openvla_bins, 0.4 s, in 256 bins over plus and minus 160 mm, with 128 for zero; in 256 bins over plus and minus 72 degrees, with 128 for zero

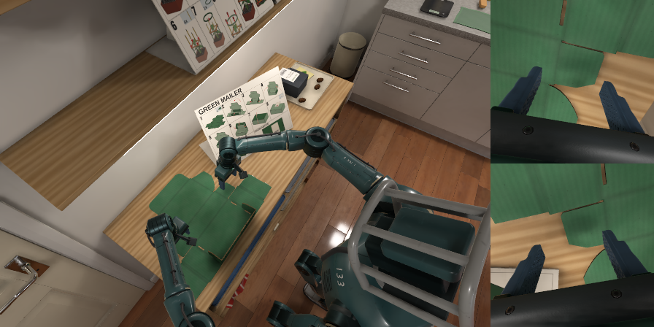R -69 66 1095, -4 58 81, -56 66 -50, 71. L -236 279 963, 5 47 88, -56 75 -36, 71. Base. Camera 1863, 0 -53 -85

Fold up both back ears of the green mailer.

125 139 137 128 128 128 165 126 140 136 128 128 128 165 128 128 128
